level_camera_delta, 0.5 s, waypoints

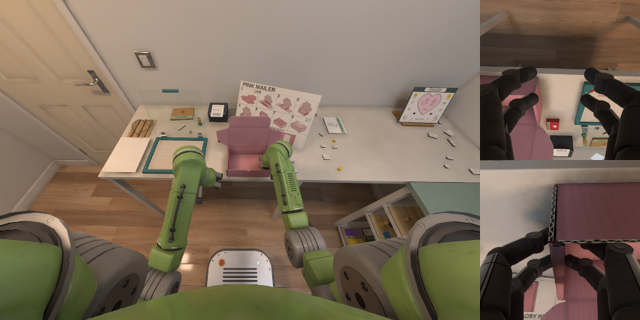R 147 700 456, 1 92 40, -100 1 1, 7, tips 19 -12 145, 18 12 144, -18 11 144, -18 -12 145. L -128 585 288, 0 96 26, -100 0 1, 53, tips 18 35 147, 18 -34 147, -18 -35 147, -18 35 147. Base. Head 0 56. Camera 735, 0 82 57, 100 0 0

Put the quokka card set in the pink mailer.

R500501500500500500536t500481501i500519502m500520502r500482501 L500500500500500500501t500500500i500500500m500500500r500500500
